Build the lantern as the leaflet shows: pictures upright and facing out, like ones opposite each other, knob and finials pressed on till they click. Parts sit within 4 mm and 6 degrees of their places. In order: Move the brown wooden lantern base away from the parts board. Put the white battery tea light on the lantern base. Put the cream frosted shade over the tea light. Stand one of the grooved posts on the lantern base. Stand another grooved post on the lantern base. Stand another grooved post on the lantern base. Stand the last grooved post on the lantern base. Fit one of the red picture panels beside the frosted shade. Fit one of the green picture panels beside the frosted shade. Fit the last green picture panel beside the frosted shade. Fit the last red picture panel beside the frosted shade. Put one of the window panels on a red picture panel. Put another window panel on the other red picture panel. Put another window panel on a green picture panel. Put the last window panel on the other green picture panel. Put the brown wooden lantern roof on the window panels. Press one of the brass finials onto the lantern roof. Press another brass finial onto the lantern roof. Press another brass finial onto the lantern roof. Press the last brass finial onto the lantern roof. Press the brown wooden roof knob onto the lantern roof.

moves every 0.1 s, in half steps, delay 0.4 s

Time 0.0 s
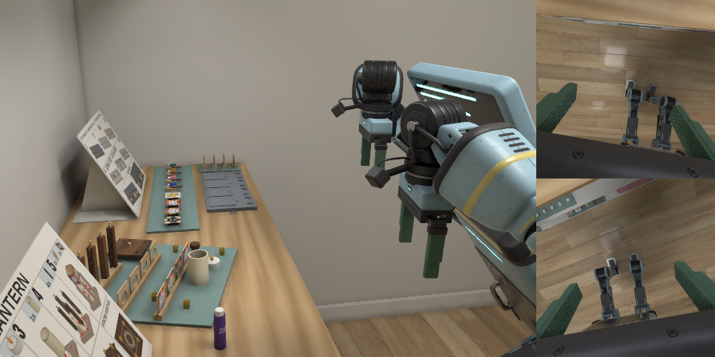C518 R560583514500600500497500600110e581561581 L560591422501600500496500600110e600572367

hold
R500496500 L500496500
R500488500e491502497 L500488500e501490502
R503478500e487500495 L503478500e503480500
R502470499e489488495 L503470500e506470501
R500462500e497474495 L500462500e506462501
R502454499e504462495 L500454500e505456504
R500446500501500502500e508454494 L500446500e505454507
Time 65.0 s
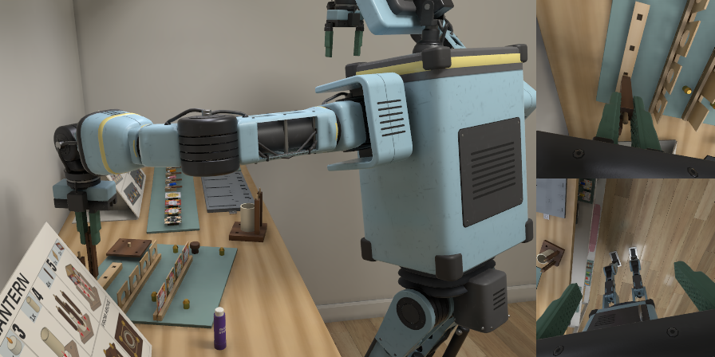C518 R558525623500600500580500560110e625506632 L409611476500600500600500491013e477548438

L561474577502464499500
L559476574502464499500
L556476570500462497500
L554476567499462498500
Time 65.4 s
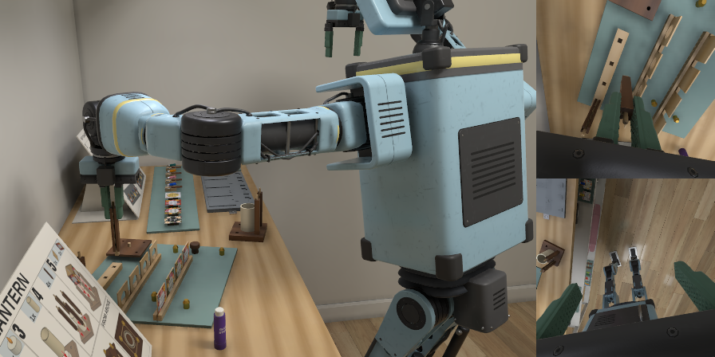C518 R558525623500600500580500560110e625506632 L420602490499600500599501510013e478547437

L554476567500464500500
L551476567502464499500
L550476565502462499500
L552478564499462498500e475498544
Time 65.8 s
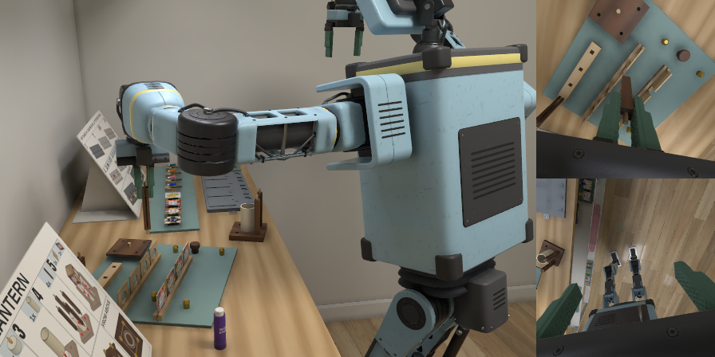C518 R558525623500600500580500560110e625506632 L433597506500600500593500537013e475548441

L552480564500464500500e477498548
L554480567500462500500e476500553
L554486567500462497500
L553488568502462499500
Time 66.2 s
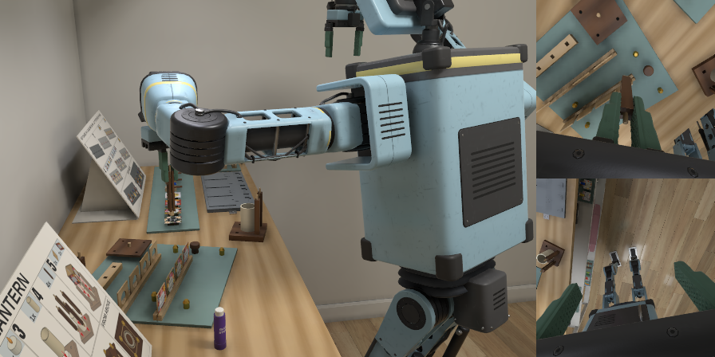C518 R558525623500600500580500560110e625506632 L445591520499600500579500561013e470549448

L555492569500462500500
L558498572500464500500
L559506574502464499500
L560522575502464499500e489504576
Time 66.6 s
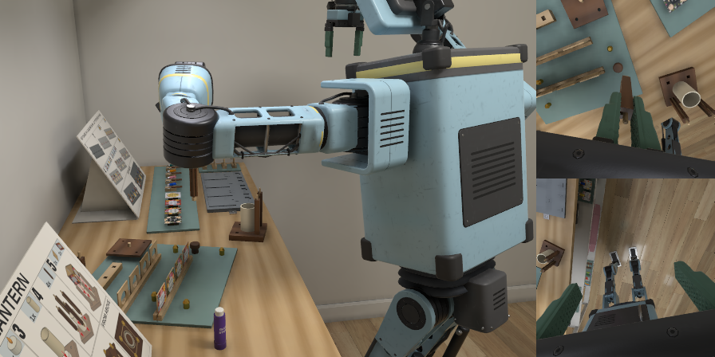C518 R558525623500600500580500560110e625506632 L457587536500600500556500583013e464549463

L560538575500466500500
L551558567500472500500
L541578555502480499500
L528590537503488500500
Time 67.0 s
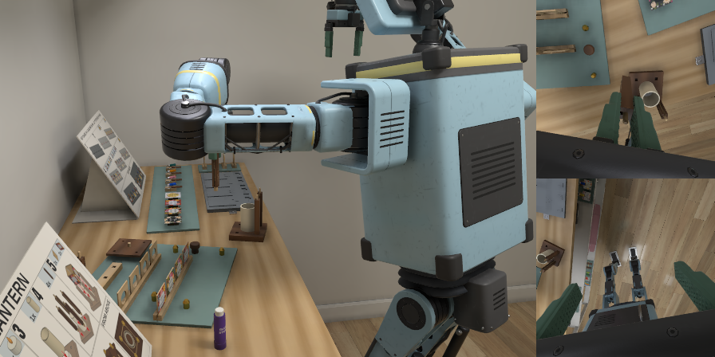C518 R558525623500600500580500560110e625506632 L469587550500600500534500594013e461550476

L515594521501492502500
L507580510
L502558503
L500530500
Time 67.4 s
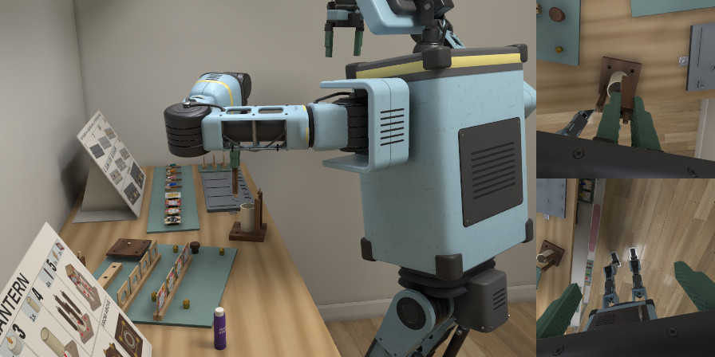C518 R558525623500600500580500560110e625506632 L480599565500600499514501599013e460555491

L499510498
hold
hold
L500504500
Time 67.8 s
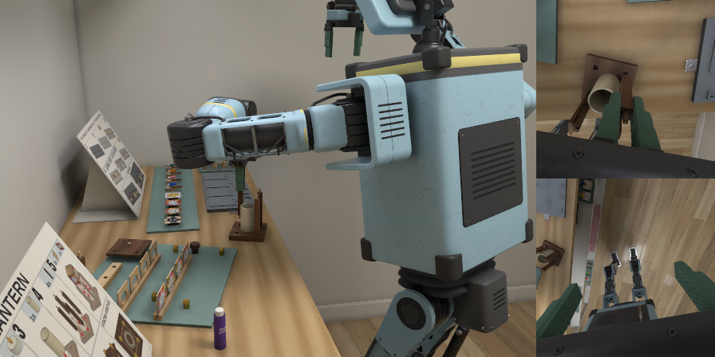C518 R557525623500600500580500560110e625506632 L482616568500600500510500599013e461562494

L500506500
L500508500499500498500e500496500
L500508500
L500506500
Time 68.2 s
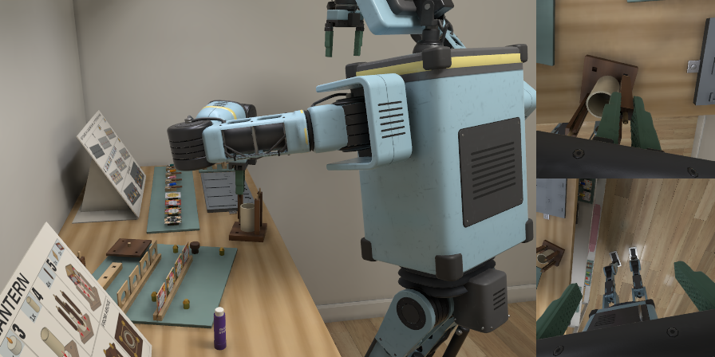C518 R558525623500600500580500560110e625506632 L482618568500600500510500599013e461563493

L500508500
L500510500
L500514500
L500512500
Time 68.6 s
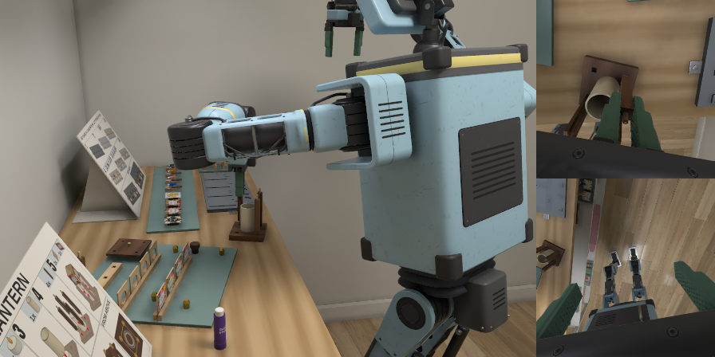C518 R558525623500600500580500560110e625506632 L482619568500600499510501599013e462563493

L500508500
L500504500
hold
hold
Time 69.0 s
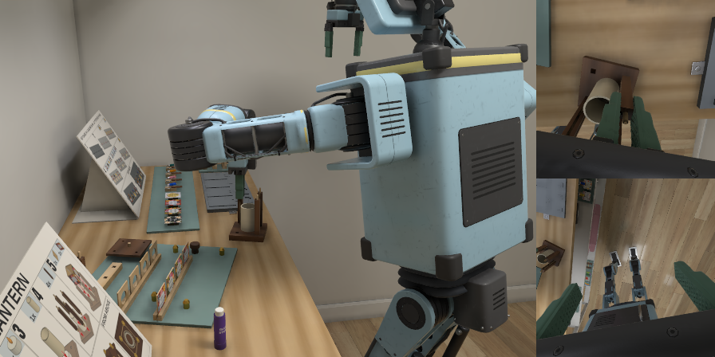C518 R558525623500600500580500560110e625506632 L482622567500600499510501599013e462564493

L500500500500500500510
hold
hold
hold
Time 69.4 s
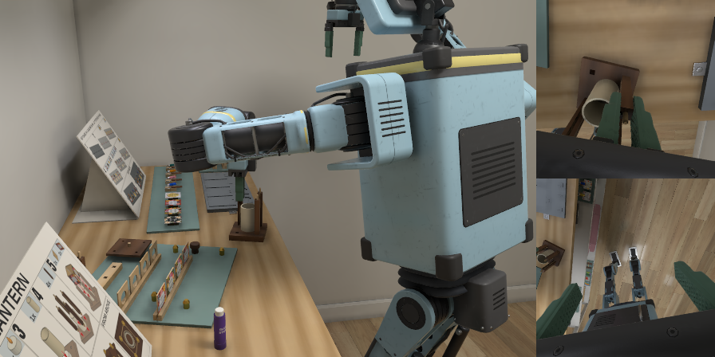C518 R558525623500600500580500560110e625506632 L482623567500600499510501599013e462564493

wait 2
L500482500
L500460500
L500444500
L498442494500500500504
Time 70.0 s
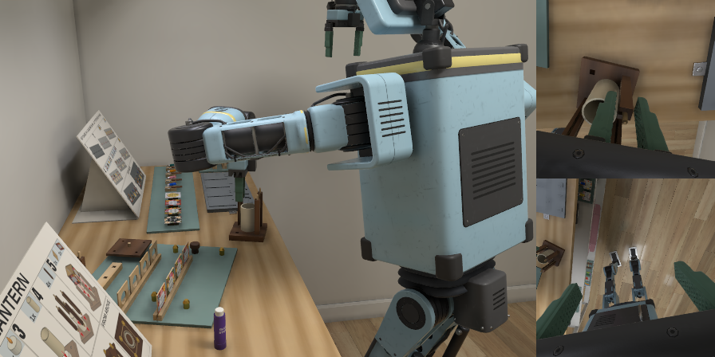C518 R558525623500600500580500560110e625506632 L482623567500600499510501599023e462564493

L479454470
L460474443
L445488424
L442496416
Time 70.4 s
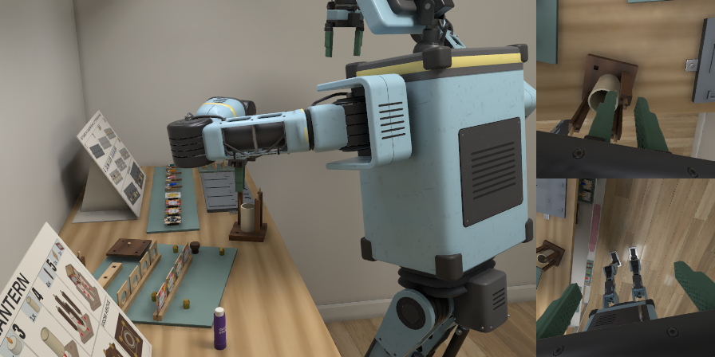C518 R558525623500600500580500560110e625506632 L482613567500600500510500599024e461561493

L440498415
L439498413
L439498416
L438498414
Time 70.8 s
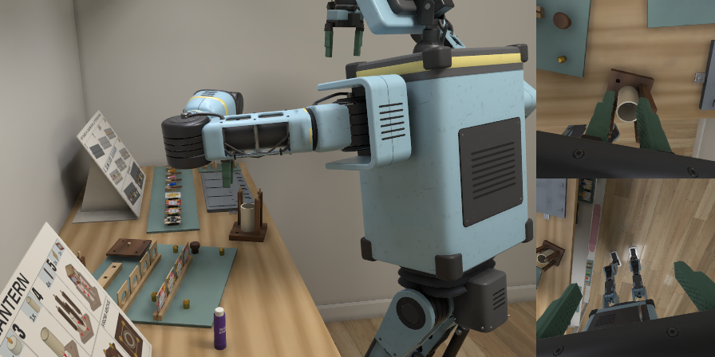C518 R557525623500600500580500560110e625506632 L471608552500600500510500599027e462557476

L438498414
L438498414500498500500
L440498415
L440498415
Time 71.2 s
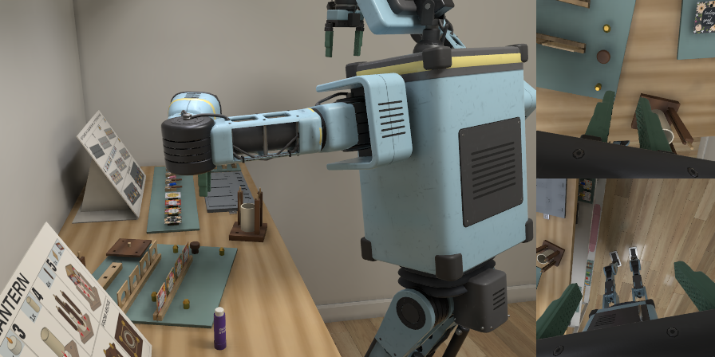C518 R558525623500600500580500560110e625506632 L460608536500600500511500599027e465554461

L438498414
L438498414
L440498415e523494467
L440498415e524498468
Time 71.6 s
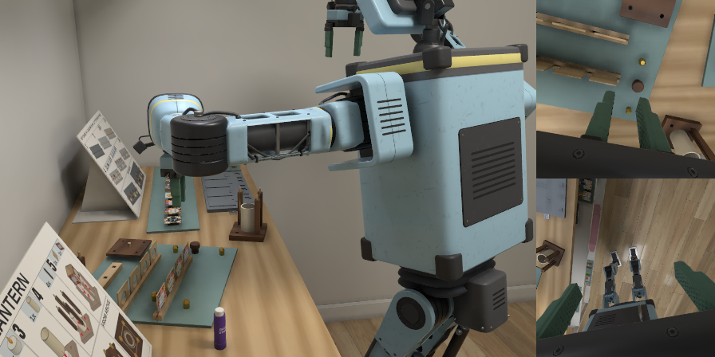C518 R558525623500600500580500560110e625506632 L446607517500600500510500600027e472550446

L439498416
L438498414
L439500413500498500500
L439498416
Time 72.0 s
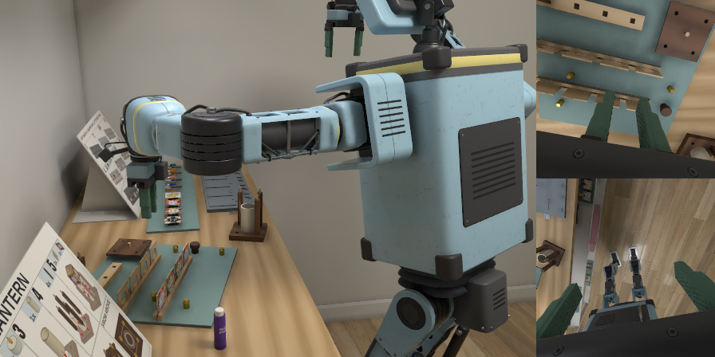C518 R558525623500600500580500560110e625506632 L433607498500600500510500600027e478547437

L440498418
L442502421
L457510442
L474518467
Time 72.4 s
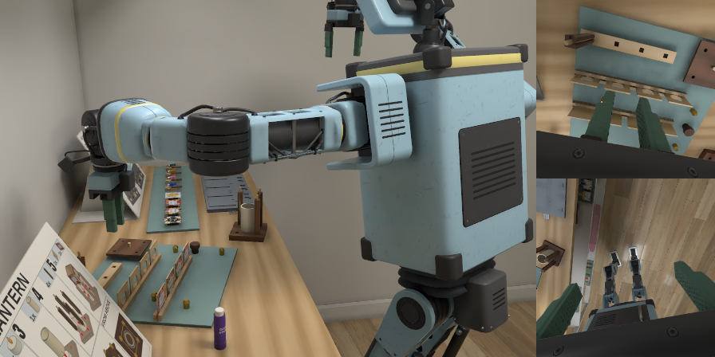C518 R557525623500600500580500560110e625506632 L419606479501600500509500600027e481546433

L488514486
hold
hold
hold
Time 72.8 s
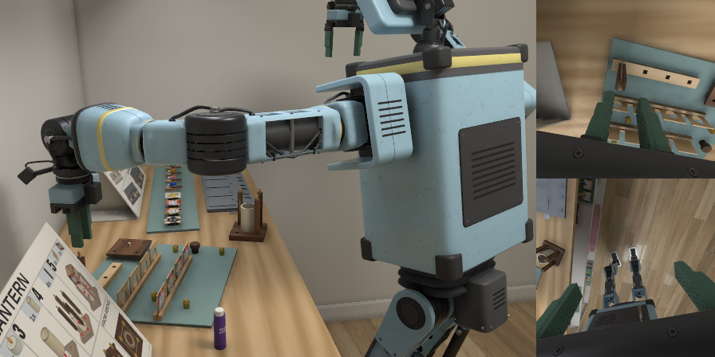C518 R557525623500600500580500560110e625506632 L408608464500600500509500600027e480547435

L499506498
L499514498
L500522500
L500528500
